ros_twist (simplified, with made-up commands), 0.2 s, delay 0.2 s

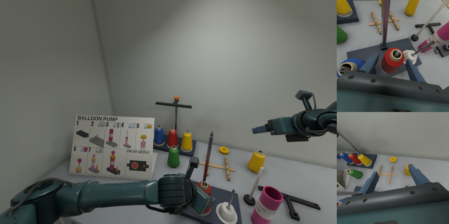R 490 -409 303, 77 -4 -64, -5 -100 1, 83. L 410 -154 111, 41 -58 -70, -81 -58 1, 74. Base. Head -5 24. Camera 121 -8 558, 91 -8 -41, -9 -100 0

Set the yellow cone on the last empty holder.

right_twist: {linear: {x: 0.033, y: -0.108, z: -0.210}, angular: {x: -0.01, y: 0.13, z: -0.27}}
right_gripper: {position: 0.083}
left_twist: {linear: {x: -0.056, y: 0.121, z: 0.115}, angular: {x: 0.00, y: 0.00, z: 0.05}}
left_gripper: {position: 0.074}
cmd_vel: {linear: {x: 0.000, y: 0.000}, angular: {z: 0.00}}
head: {pan: 0.00, tilt: 0.00}
